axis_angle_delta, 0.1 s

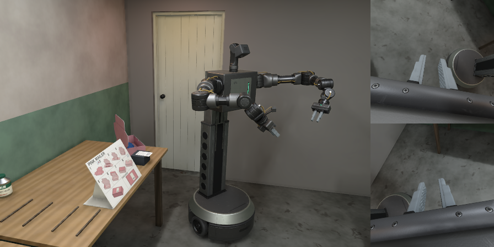R 593 -218 326, 25 68 -68, 94 -35 0, 26. L 569 262 325, 4 -67 -74, -100 -6 0, 26. Base. Camera 1451 -1523 816, -76 59 -28, 61 79 1

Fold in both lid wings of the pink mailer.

right position: 0.0 -0.2 0.0
left position: 0.1 0.0 0.0; rotation: 0.62 0.72 -0.31 0.1
base: -2.2 -0.1 4.1
